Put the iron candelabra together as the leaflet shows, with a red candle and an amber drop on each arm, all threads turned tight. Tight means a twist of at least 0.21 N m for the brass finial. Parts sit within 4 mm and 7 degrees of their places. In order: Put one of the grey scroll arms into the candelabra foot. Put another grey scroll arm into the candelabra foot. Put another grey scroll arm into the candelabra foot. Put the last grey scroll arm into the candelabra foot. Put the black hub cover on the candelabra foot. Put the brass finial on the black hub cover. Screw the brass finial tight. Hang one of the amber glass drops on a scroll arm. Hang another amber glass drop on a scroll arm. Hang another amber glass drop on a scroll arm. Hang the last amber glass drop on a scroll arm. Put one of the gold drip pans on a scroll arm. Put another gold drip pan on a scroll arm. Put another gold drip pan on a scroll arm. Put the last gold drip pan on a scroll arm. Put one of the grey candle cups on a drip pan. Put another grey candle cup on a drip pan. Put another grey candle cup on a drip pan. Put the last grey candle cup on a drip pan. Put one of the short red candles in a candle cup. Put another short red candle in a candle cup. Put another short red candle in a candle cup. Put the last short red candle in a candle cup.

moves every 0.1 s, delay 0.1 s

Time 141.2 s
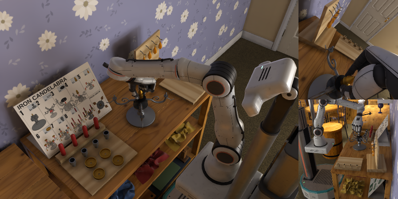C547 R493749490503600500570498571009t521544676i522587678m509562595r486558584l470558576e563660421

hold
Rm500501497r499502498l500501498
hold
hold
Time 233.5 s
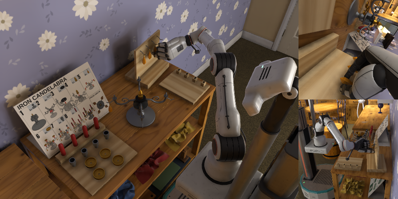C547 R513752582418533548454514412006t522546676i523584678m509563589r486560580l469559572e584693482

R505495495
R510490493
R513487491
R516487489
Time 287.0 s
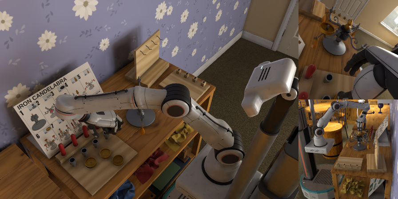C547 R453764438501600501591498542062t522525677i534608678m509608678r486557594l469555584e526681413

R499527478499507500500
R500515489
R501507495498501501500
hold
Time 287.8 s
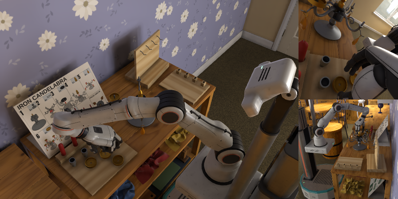C547 R452777427501600500595500532062t522525677i534608678m509608678r486557594l469555584e522685411

R501520500
R501515500500500500500
R501508500
hold
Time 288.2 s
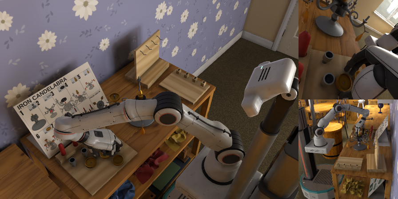C547 R452784427501600500595499532062t522525677i534608678m509608678r486557594l469555584e520688411

hold
Rt500503500i500498500m500497500
Rt500505500i500495500m500495500
Rm500495500
Rt500504500i500496500m500495500
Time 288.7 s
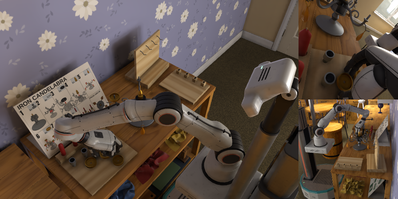C547 R452785427501600500595499532057t522527677i534606678m509605678r486557594l469555584e520688411

Rt500504500i500496500m500495500
Rt500504500i500496500m500495500
Rt500499500i500496500m500499500
Rt500502499i499500500m500499499
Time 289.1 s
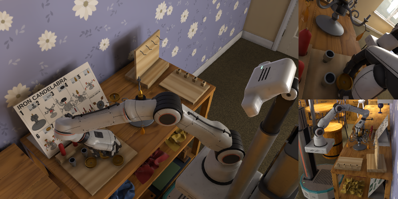C547 R452785427501600500595499532048t522530677i534600678m509600678r486557594l469555584e520688411

Rt500507499i499499500m500497499r500500498l501500499
Rt501511498i499498499m500496498r500500496l501501496
Rt500511498i500496499m500495498r500500496
Ri500495499r500500496l501501496
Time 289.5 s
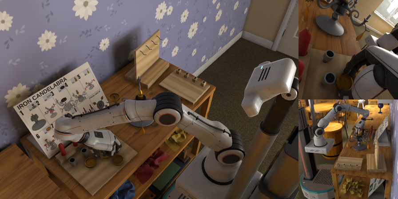C547 R452785427501600500595499532047t522532676i533600678m509600678r486557591l470556582e520688411

Rm500494499r500500496l501501497
Rr499500496l501501497
Rr499501496l500501497
R502497501r500501496l500501497
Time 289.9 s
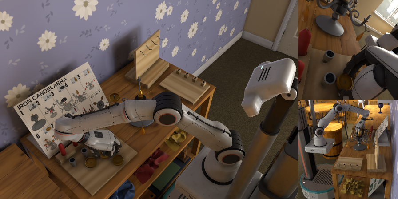C547 R452785427501600500595499532046t521532676i534600678m509599678r486557586l470557577e520688411

R502489502
R503478506500499500500r500501497l500501497
R508466518500497500500
R513458531500496500500t501510499r499502498l500501498
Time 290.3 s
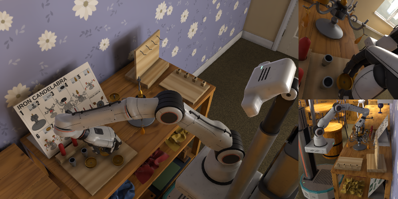C547 R452780429501600500595499533046t521532676i534600678m509599678r486558582l470558574e521686411

R517455540500495500500
R519457544500494500500
R520459547500494499500r500502499
R520460549500494499500
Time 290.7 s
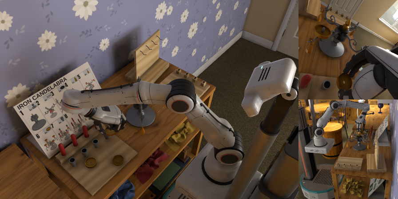C547 R460760447500600499591501541046t522532677i534600678m509599678r486560580l469559573e531677416

R521463550501493499500
R522464551501493499500
R522466552501493500500
R522468554501493500500
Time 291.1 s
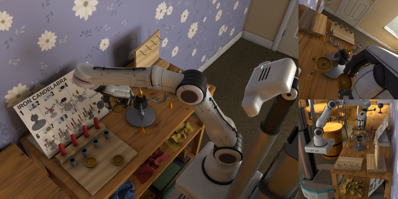C547 R468744468501600498586501550046t522532677i534600678m509599678r486561580l469559572e540671421

R522470554501493499500
R523472556501492499500
R523477557501492500500
R524481558501492500500
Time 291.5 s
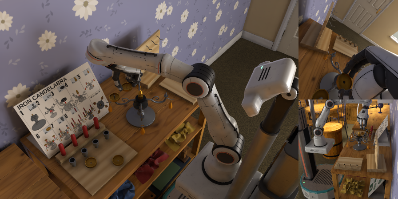C547 R478731492501600497580501560046t522532677i534600678m509599678r486561580l469559572e547668427

R524491557501492500500
R523502555501493500500
R518518543501494500500
R512529530502496500500
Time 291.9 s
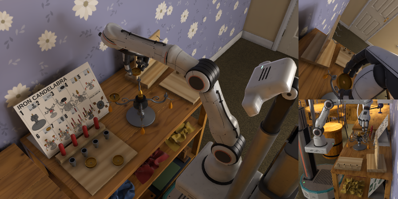C547 R488730516502600496573502569046t522532677i534600678m509599678r486561580l469559572e551667433

R507531516502498501500
R503524506
R502513501
R501504499501500500500
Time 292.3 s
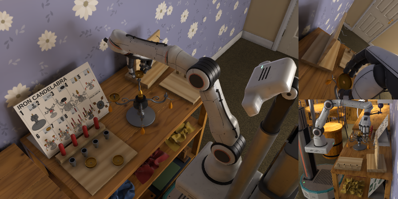C547 R490742522501600496571502571046t522532677i534600678m509599678r486561580l469559572e552668436

hold
hold
R501500500
R501502500
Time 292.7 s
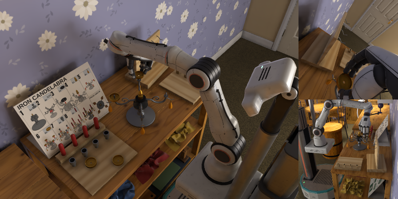C547 R490742522501600497571501571046t522532677i534600678m509599678r486561580l469559572e553668435

R502503501499500501500
R502503500
R501502500
R500503499
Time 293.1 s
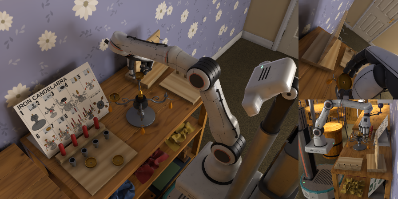C547 R490743522501600496571502571046t522532677i534600678m509599678r486561580l469559572e553668436

R501503499
R501503500
R501503500
R501504500
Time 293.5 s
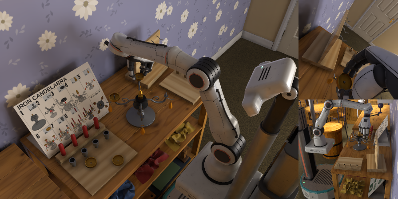C547 R490745522501600496571502571046t522532677i534600678m509599678r486561580l469559572e553668436

R501504499
R501504499
R501504499
R501504500
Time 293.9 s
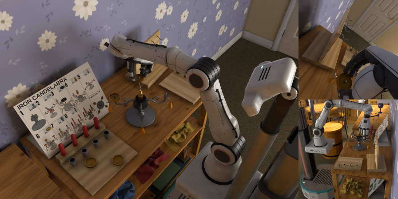C547 R490747522501600496570502571046t522532677i534600678m509599678r486561580l469559572e552668436

R501504500
hold
R501500499
hold
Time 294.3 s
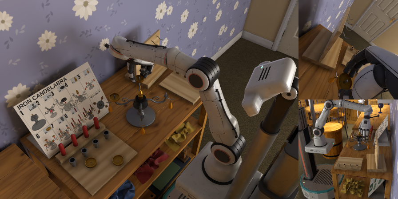C547 R490749522501600496571502571046t522532677i534600678m509599678r486561580l469559572e552668436

R501499500
hold
Rt500509498i500497499m500496499
Rt500504500i500498500m500498500
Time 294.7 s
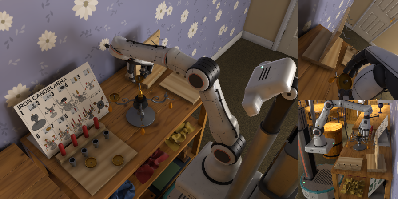C547 R490749522501600496571502571046t522532677i534600678m509599678r486561580l469559572e552668436

Rt500499500i500501500m500501500
Rt500499500
Rt500499500i500502500m500502500
Rt500498500i500502500m500502500
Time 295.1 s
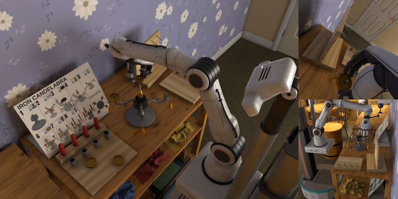C547 R490749522501600496571502571050t522530677i534601678m509601678r486561580l469559572e552668436

Rt500496500i500504500m500504500
Rt500495500i500506500m500507500r500497504l501497504
Rr500497509l501496505
Rr500499507l500499506
Rr500499504l500499504
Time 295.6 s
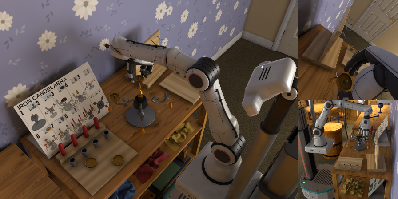C547 R490749522501600496571502571061t521525677i534607678m509608678r486558584l469556576e552668436

R501492499r500500503
R501482499r500500503l501500502
R500469495500501501500r500500503l501500502
R499459489499503502500r500500503l501500502
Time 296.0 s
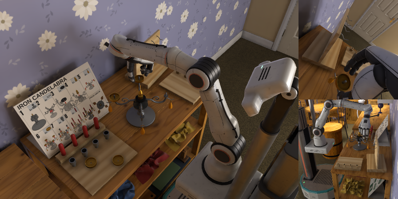C547 R490747522500600496570502571062t521524677i534608678m509609678r486558589l469556580e553668436

R497460476499506503500l500500503
R494467462498510504500r500499502
R492480450497513505500l500500502
R491491443496515505500
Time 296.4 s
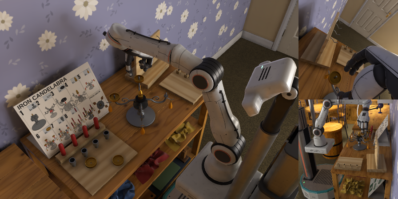C547 R488729512495600496577507564062t522524677i534608678m509609678r486558593l469556584e555666432

R490501440496516504500
R489508440496516503500
R490514441496516502500
R490518440496516501500
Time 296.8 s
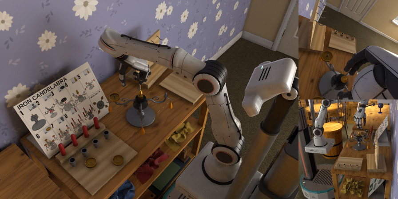C547 R482728487487599495589514544062t522524677i534608678m509609678r486557594l469556584e557663425

R490521442496516499500
R490524443497516498500
R490527445497515497500
R490528445497515496500
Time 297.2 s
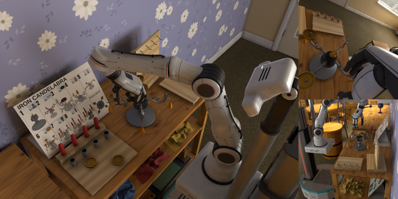C547 R478736465485599495596515524062t522524677i534608678m509609678r486557594l469556584e554664421

R490531447498515496500
R490534449499514495500
R490537450499513494500
R491539453499512495500
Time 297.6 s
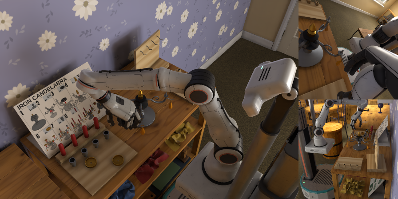C547 R473749442490599498599510501062t522524677i534608678m509609678r486557594l469556584e545667417

R493542460500510495500
R494543467500508496500
R496537478499506497500
R499527489
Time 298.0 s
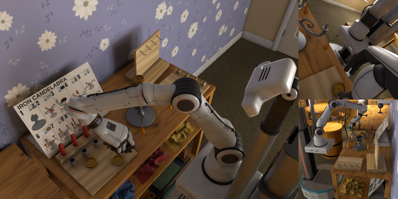C547 R469766423499600501599501485062t522524677i534608678m509609678r486557594l469556584e534674414

R501515497
R502506499
hold
hold
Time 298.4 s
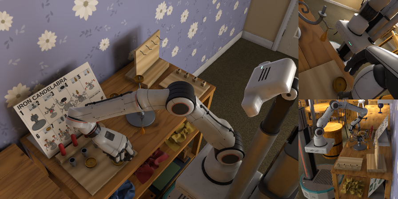C547 R468776418501600500598499481062t522524677i534608678m509609678r486557594l469556584e531677413

R501508501
R501517501500501500500
R501520500
R501515500
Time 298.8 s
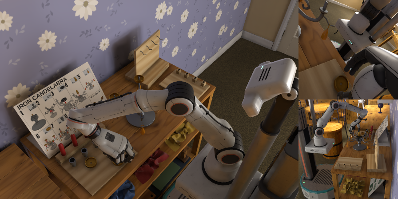C547 R468780418501600500598499480062t522524677i534608678m509609678r486557594l469556584e529678414

R502508500
hold
hold
Rt500504499i500498500m500496499
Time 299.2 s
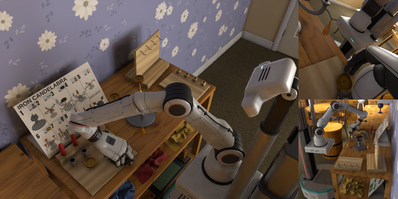C547 R468785418501600500598499480062t522524677i534608678m509609678r486557594l469556584e528679414

Rt500506499i500495500m500494499
Rt500505500m500495500
Rt500503500i500495500m500496500
Rt500503500i500495500m500496500
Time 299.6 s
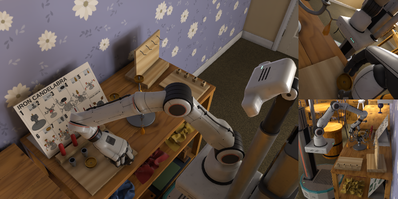C547 R468785418501600500598499480053t522529676i534604678m509603678r486557594l469556584e528679414

Rt500503500i500496500m500495500
Rt500499500i499500500m500495500
Rt500501500i499499500m499500500
Rt500506499i500498499m500500499r500501498l501500498
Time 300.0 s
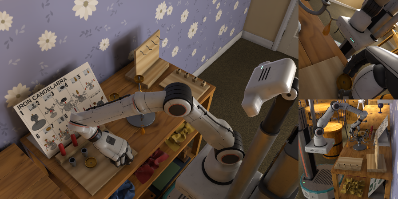C547 R468785418501600500598499480048t522530677i534600678m509599678r486557594l469556584e528679414

Rt500511498i500495499m500498499r500500496l501501496
Rr500500496
Rm500495499r500500496l501501496
Rt501509499i499494499r499500496l501501497
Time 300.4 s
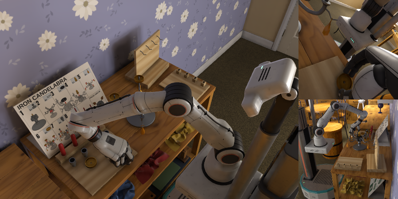C547 R468785418501600500598499480046t521532676i534600678m509600678r486557590l470556581e528679414

Rr499500496l500501497
Rr500501496l500501497
R501498500
R501489500r500501496l500501497
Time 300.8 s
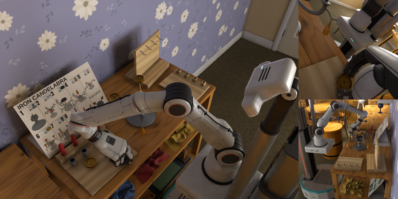C547 R468785418501600500598499480046t521532676i534599678m509599678r486557585l470558577e528679414

R502478501500500501500
R506463506500499502500r499501497l500501497
R511453511501498504500
R517448518501497506500t501509498m500496499r500502498
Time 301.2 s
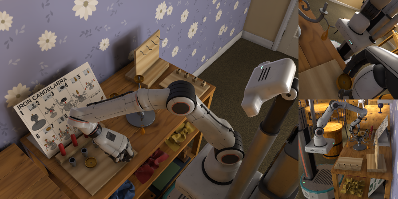C547 R469776419499600500598501481043t521533676i533598677m509598677r486558581l469559573e532675414

R522450524502496507500t500504499i500497500m500497500r500502499
R526455530502495507500t499496501i501502501m500500501r500498514l501496512
R518473521501496504500t499498502i501499501m500498501
Rt499499502i500498501m500497501
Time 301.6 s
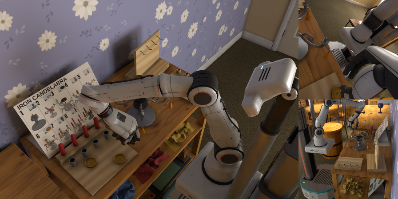C547 R477755429488599501598512487031t522541675i533594677m509594677r486558583l469558575e551664414

Rt500503501m500496501
Rt500505500i500495500m500495500
Rt500505500i500495500m500495500
Rt500505500i500495500m500494500
